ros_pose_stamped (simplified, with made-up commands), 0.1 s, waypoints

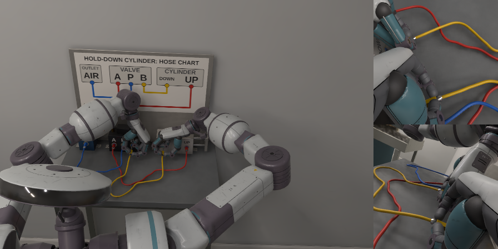R 721 -324 34, -10 36 -93, 20 92 34, 0, tips 25 46 132, 27 72 134, 8 56 79. L 749 -186 36, -8 47 -88, 19 87 45, 0, tips 25 -44 133, 27 -69 136, 9 -56 79. Camera -467 -138 995, 81 -20 -55, -21 -98 5
right_pose: {position: {x: 0.7211, y: -0.3236, z: 0.0341}, orientation: {x: -0.087, y: -0.977, z: -0.180, w: 0.069}}
right_gripper: {position: 0.0000}
right_thumb: {thumb_x: 0.0249, thumb_y: 0.0456, thumb_z: 0.1321}
right_index: {index_x: 0.0271, index_y: 0.0719, index_z: 0.1345}
right_middle: {middle_x: 0.0085, middle_y: 0.0561, middle_z: 0.0788}
left_pose: {position: {x: 0.7490, y: -0.1859, z: 0.0357}, orientation: {x: -0.082, y: -0.965, z: -0.239, w: 0.063}}
left_gripper: {position: 0.0000}
left_thumb: {thumb_x: 0.0247, thumb_y: -0.0440, thumb_z: 0.1333}
left_index: {index_x: 0.0271, index_y: -0.0693, index_z: 0.1361}
left_middle: {middle_x: 0.0090, middle_y: -0.0556, middle_z: 0.0789}

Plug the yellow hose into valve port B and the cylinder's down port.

right_pose: {position: {x: 0.7258, y: -0.3245, z: 0.0312}, orientation: {x: -0.091, y: -0.977, z: -0.180, w: 0.070}}
right_gripper: {position: 0.0009}
right_thumb: {thumb_x: 0.0290, thumb_y: 0.0690, thumb_z: 0.1181}
right_index: {index_x: 0.0330, index_y: 0.0469, index_z: 0.1155}
right_middle: {middle_x: 0.0085, middle_y: 0.0562, middle_z: 0.0788}
left_pose: {position: {x: 0.7535, y: -0.1892, z: 0.0347}, orientation: {x: -0.073, y: -0.965, z: -0.239, w: 0.081}}
left_gripper: {position: 0.0005}
left_thumb: {thumb_x: 0.0294, thumb_y: -0.0711, thumb_z: 0.1163}
left_index: {index_x: 0.0342, index_y: -0.0424, index_z: 0.1142}
left_middle: {middle_x: 0.0090, middle_y: -0.0556, middle_z: 0.0788}
